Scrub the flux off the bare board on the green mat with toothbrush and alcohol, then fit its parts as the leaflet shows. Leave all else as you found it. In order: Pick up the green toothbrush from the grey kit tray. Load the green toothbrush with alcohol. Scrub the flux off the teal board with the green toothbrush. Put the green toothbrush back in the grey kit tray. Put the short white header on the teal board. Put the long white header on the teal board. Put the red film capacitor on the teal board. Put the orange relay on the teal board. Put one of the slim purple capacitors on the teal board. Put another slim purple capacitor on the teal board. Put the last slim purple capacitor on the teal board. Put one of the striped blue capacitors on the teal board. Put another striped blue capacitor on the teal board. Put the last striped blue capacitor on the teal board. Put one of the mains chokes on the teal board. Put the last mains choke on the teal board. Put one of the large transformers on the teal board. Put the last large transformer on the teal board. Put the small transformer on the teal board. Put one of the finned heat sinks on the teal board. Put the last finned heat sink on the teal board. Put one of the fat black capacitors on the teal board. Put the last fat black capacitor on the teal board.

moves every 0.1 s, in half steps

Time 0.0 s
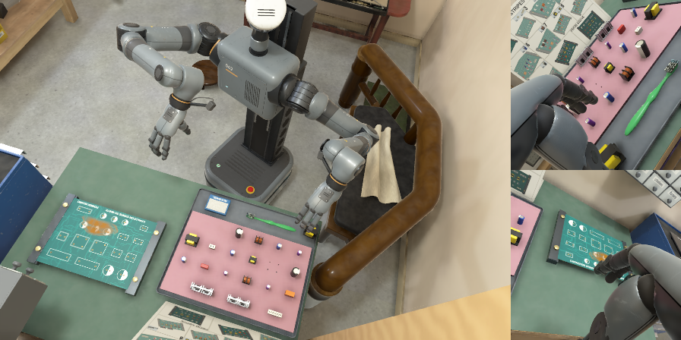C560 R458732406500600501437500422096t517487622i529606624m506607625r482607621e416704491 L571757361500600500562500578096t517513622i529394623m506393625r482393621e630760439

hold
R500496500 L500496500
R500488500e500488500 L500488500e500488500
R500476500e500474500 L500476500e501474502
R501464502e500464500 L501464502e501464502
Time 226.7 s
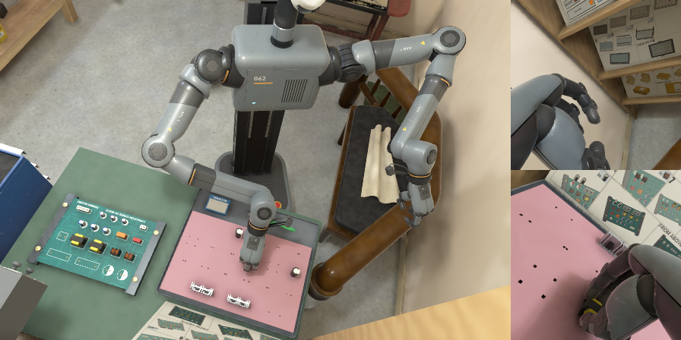C560 R525781326500600500470500404015t517530623i525562625m506561625r487540563e450716387 L644743355500600499465501594011t517472607i526435609m506456575r487460566e662665460

R500500500r500500497
hold
R500492500t502517495r500500497
R500482500
R498468501
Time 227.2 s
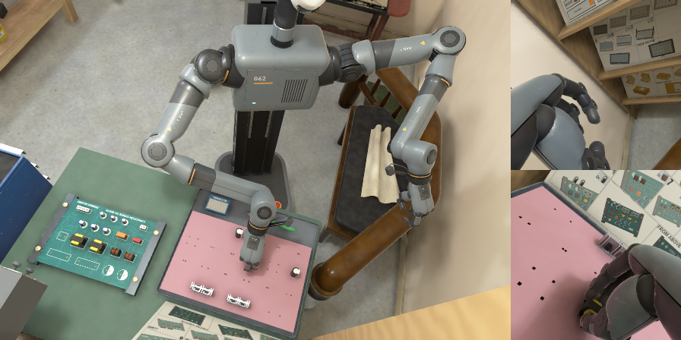C560 R525779326500600500470500404015t517530624i525561625m506561625r487540559e450716387 L644743355500600499465501594011t517472607i526435609m506456575r487460566e662665460

R496454501r500501499
R482440502
R461434504e461460508
R435446508r500501499e440454523
R411466509
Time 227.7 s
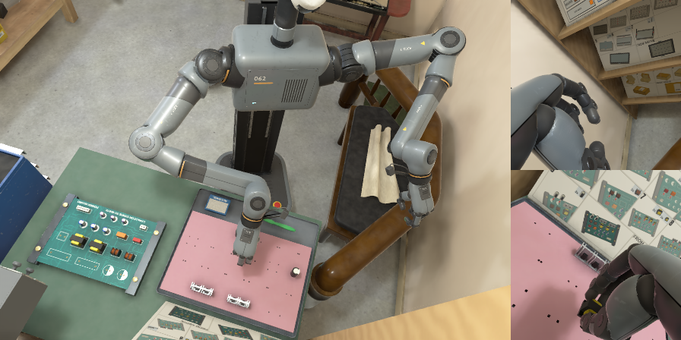C560 R517765327500600500471500404015t517530624i525561625m506561625r487542557e441708389 L644743355500600499465501594011t517472607i526435609m506456575r487460566e662665460

R394484510502500499500
R392496511
R394500510
R397500511e441450567
R395500512e449440566
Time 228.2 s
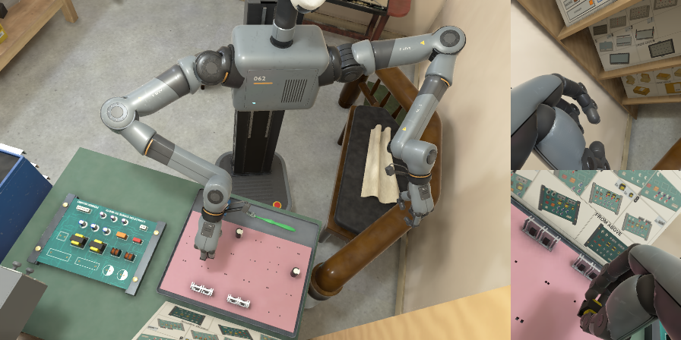C560 R489763330500600500471500404015t517530624i525561625m506561625r487542557e423697407 L644743355500600499465501594011t517472607i526435609m506456575r487460566e662665460

R394500510
R394500510500498500500
R394500510
R394500510
R394498510
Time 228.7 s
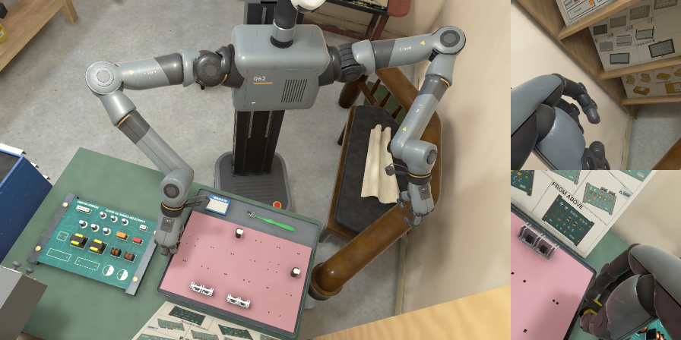C560 R460763333500600500472500404015t517530624i525561625m506561625r487542557e414681424 L644743355500600499465501594011t517472607i526435609m506456575r487460566e662665460

R394498510
R395500512
R392500511
R394500510
R394500510
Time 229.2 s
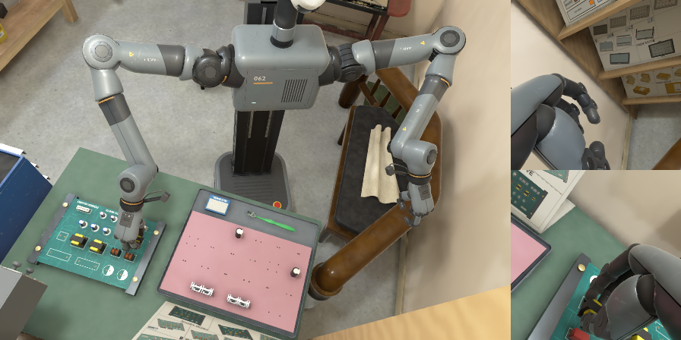C560 R431763336500600500471500404015t517530624i525561625m506561625r487542557e414669434 L644743355500600499465501594011t517472607i526435609m506456575r487460566e662665460

R397500511
R394500510
R394500510
R392500511
R394500510500498500500
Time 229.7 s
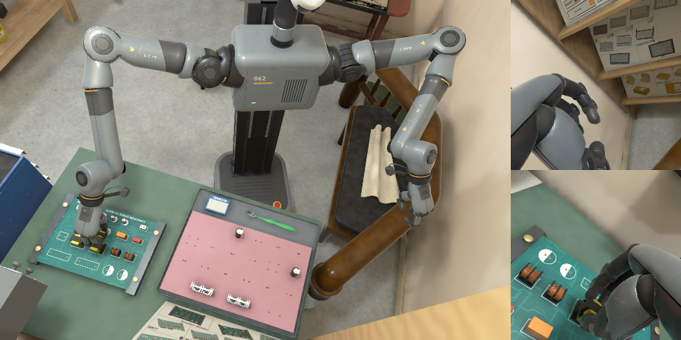C560 R402763339501600500471500404015t517530624i525561625m506561625r487542557e415665438 L644743355500600499465501594011t517472607i526435609m506456575r487460566e662665460

R392500511
R392500511503500501500
R394508510
R402522510
R425540509
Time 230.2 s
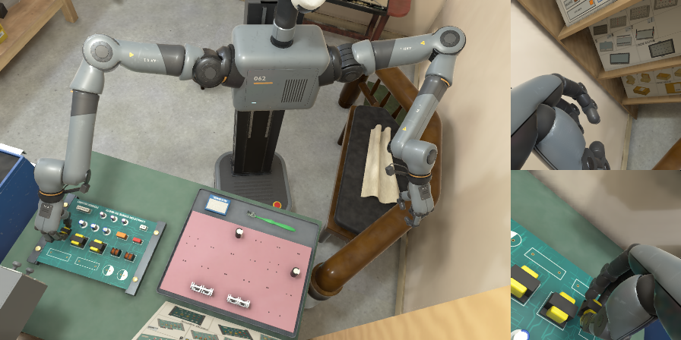C560 R374766342501600501472501404015t517530624i525561625m506561625r487542557e414671434 L644743355500600499465501594011t517472607i526435609m506456575r487460566e662665460

R452550507
R476546503
R490534503e501520483
R499518503 Le500500500
hold
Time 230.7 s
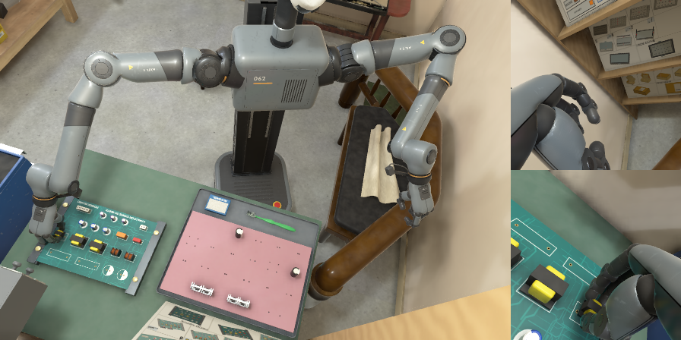C560 R367776343500600501472501404015t517530624i525561625m506561625r487542557e413679429 L644743355500600499465501594011t517472607i526435609m506456575r487460566e662665460

hold
hold
R500504500496500501500
R503508501
R503508501496500499500t503517495r500501500
